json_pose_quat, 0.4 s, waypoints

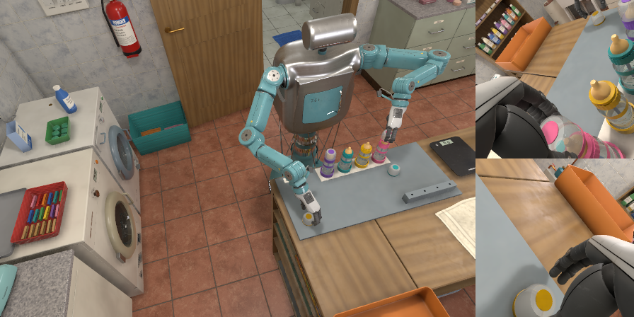R 628 -272 929, -1 -1 -100, 96 26 -1, 59, tips 15 10 124, 21 84 125, 4 84 125. L 421 182 1044, 0 0 -100, -87 50 0, 40, tips 15 -19 124, 22 -74 125, 4 -74 125. Base. Camera 1177 -623 2063, -64 10 -76, 26 96 -9
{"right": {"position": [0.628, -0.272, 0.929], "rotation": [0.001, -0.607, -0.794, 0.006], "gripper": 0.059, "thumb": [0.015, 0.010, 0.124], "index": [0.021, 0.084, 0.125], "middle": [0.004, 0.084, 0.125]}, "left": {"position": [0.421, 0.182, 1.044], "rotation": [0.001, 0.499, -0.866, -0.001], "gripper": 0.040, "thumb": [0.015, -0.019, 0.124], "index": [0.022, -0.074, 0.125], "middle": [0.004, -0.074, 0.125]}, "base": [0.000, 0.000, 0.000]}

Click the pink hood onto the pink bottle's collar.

{"right": {"position": [0.628, -0.272, 0.895], "gripper": 0.048, "thumb": [0.015, 0.016, 0.124], "index": [0.021, 0.079, 0.125], "middle": [0.004, 0.079, 0.125]}, "left": {"position": [0.421, 0.182, 1.011], "rotation": [0.001, 0.500, -0.866, -0.001], "gripper": 0.025, "thumb": [0.020, -0.060, 0.109], "index": [0.020, -0.047, 0.117], "middle": [0.005, -0.060, 0.121]}}
